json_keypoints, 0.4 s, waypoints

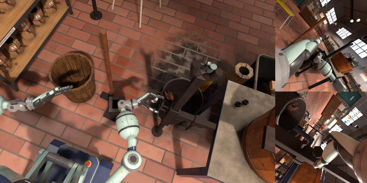R 719 -406 638, -2 -100 3, 100 -2 -3, 56, tips 15 -2 125, 15 95 125, 6 43 74, -10 40 66. L 468 46 800, -10 -100 0, -99 10 3, 28, tips 55 -104 75, 26 -140 101, 5 -154 102, -18 -145 97. Camera 291 -354 1719, 39 8 -92, 36 -93 7
{"right": {"points": [721.5, -286.2, 635.1, 681.0, -405.3, 639.5, 757.0, -407.0, 637.2], "thumb": [15.4, -2.2, 124.8], "index": [15.2, 94.7, 125.5], "middle": [6.0, 43.3, 74.2], "ring": [-10.2, 40.2, 66.1]}, "left": {"points": [479.9, 165.9, 799.7, 444.0, 48.9, 800.8, 492.0, 44.1, 799.6], "thumb": [55.3, -103.7, 74.7], "index": [26.0, -140.1, 101.2], "middle": [4.8, -153.8, 102.0], "ring": [-18.0, -144.7, 97.4]}}

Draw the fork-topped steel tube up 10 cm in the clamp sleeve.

{"right": {"points": [721.6, -295.7, 635.8, 688.2, -414.9, 639.1, 749.2, -416.4, 637.5], "thumb": [15.4, 7.0, 124.8], "index": [15.2, 84.7, 125.6], "middle": [5.9, 43.1, 74.0], "ring": [-10.2, 40.7, 66.1]}, "left": {"points": [480.6, 166.0, 799.8, 443.8, 49.2, 800.9, 492.3, 44.1, 799.5], "thumb": [55.3, -103.7, 74.6], "index": [26.8, -142.6, 97.9], "middle": [4.8, -153.9, 102.1], "ring": [-18.0, -144.8, 97.4]}}
